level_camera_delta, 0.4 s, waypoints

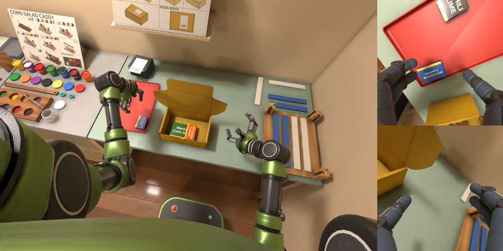R 223 725 382, -8 42 90, 74 -59 34, 95, tips 0 -56 146, 12 55 147, -12 56 147. L -277 776 525, -7 100 0, 65 4 76, 73, tips 0 45 145, 12 -44 147, -12 -44 147. Base. Camera 891, 0 89 46, 100 0 0

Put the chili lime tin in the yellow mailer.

R500500500500500500501t500500500i500500500m500500500 L422529577503438493508t500504500i500496500m500496500 B500500500
